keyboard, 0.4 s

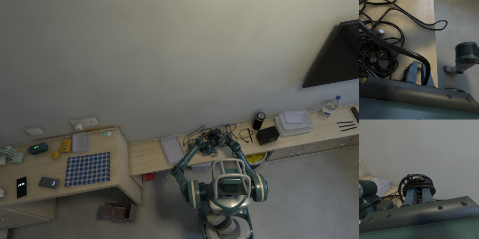R 188 1784 910, -64 12 76, 74 -18 65, 14. L 178 1963 808, 66 75 -5, 2 -8 -100, 11. Base. Camera 1998, -6 86 50, 100 7 0

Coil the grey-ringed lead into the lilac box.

R> x14 L> x1
